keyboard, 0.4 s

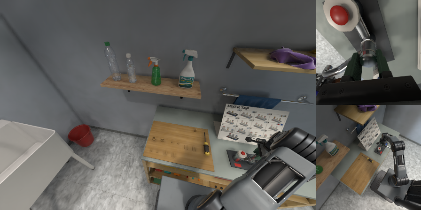R 644 694 279, 0 100 0, 44 0 90, 33. Base. Camera 808, 0 68 74, 100 0 0

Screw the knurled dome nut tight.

> e45 x10
